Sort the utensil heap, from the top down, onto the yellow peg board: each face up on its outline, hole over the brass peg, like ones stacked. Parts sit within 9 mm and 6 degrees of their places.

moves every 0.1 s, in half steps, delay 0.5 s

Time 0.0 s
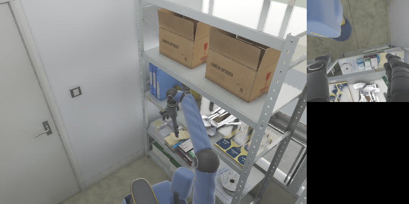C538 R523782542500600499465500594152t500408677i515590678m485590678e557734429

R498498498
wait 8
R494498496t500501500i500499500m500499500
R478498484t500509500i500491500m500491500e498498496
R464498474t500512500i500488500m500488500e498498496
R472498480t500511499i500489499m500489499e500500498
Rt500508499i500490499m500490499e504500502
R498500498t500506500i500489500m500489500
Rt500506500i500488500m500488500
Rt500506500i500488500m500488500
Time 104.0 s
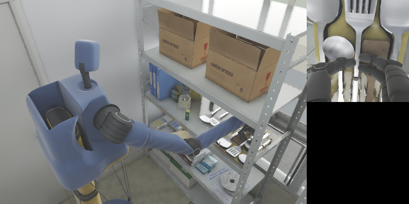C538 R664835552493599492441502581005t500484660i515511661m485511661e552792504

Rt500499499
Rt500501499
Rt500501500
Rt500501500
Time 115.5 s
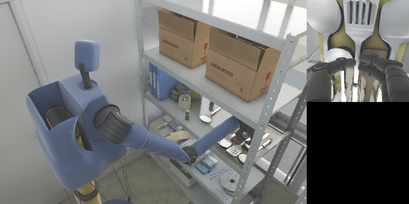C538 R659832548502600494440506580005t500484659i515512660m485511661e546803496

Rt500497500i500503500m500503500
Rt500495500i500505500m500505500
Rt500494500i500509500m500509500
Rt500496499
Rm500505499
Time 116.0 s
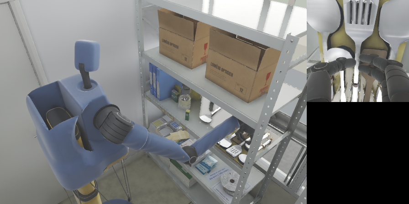C538 R659832548502600494440506580005t500484660i515512661m485511661e546803496

hold
hold
hold
Ri500500499
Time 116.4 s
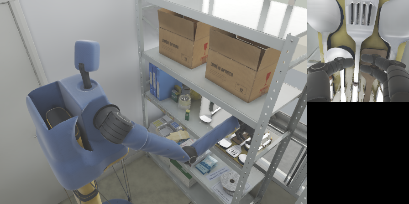C538 R659832548502600494440506580017t500478659i515518661m485518661e546803496

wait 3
R496484504
R494474510
R484478532500498500500e510484516
R474490556500498502500
R466496578500498502500
R460498590502496502500
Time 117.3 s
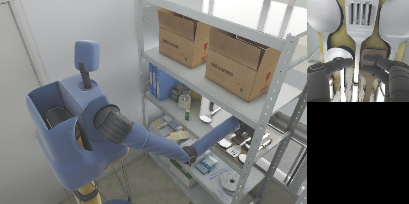C538 R659832548502600494440506580022t500477658i515521660m485521660e546802496

R458496594502494500500
R458496596502494500500
R458498594504496502500
R458502594504496502500
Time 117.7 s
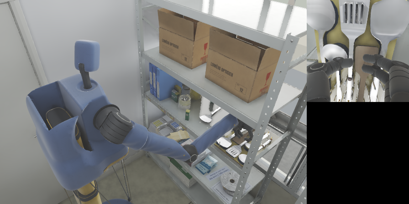C538 R656829555502600494440505579022t500477658i515521660m485521660e546801499

R458502594502494502500
R458500596502494502500
R458502596504494502500
R458504594
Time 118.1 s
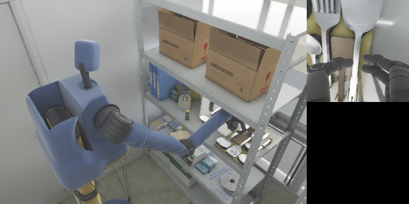C538 R647829578501600495436504577022t500477658i515521660m485521660e542799513

R460502592502496500500
R460502590502496502500
R460506588504496502500
R462504586
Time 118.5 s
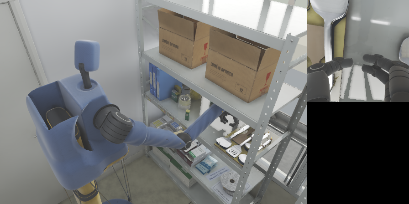C538 R638830599499600497433501575022t500477658i515521660m485521660e538796526

R464506580e490456558
R466504574502498500500
R472502558
R480500540
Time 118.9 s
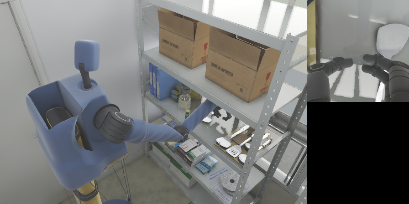C538 R629832619497600498431499573022t500477658i515521660m485521660e534791538

R488498520
hold
hold
hold
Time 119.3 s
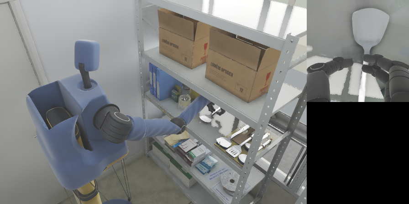C538 R622834636496600499430498571022t500477658i515521660m485521660e531783549

hold
R496508498t500498500i500502500m500502500
R496518496
R496520498
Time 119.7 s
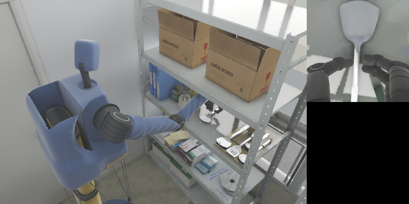C538 R620834640497600499430498571022t500477658i515521660m485521660e530782550

R498514500
R496506500
hold
hold
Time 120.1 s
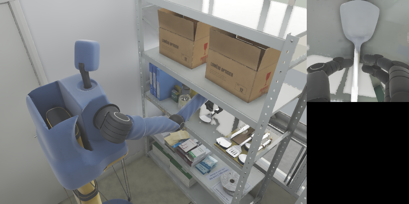C538 R620836640496600499430498571023t500476658i515522660m485522660e529783550

hold
hold
Rt500505500i500496500m500496500
Rt500506500m500495500
